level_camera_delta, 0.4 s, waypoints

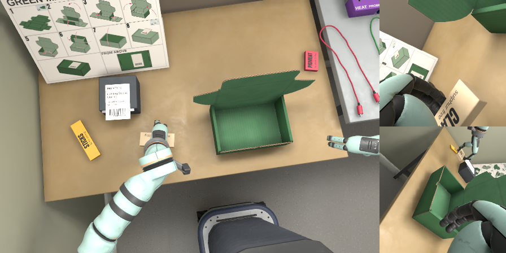R 419 815 113, 9 98 19, -98 5 20, 63, tips 13 1 104, 17 77 105, 3 77 105. L -96 883 140, -22 98 -5, -5 -6 -100, 36, tips 12 -14 104, 18 -62 105, 3 -63 105. Base. Camera 1810, 0 98 20, 100 0 0

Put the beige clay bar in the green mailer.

R500500500500500500501t500500500m500500500 L571494512500549499486t501486497i500508499m500505499 B500500500
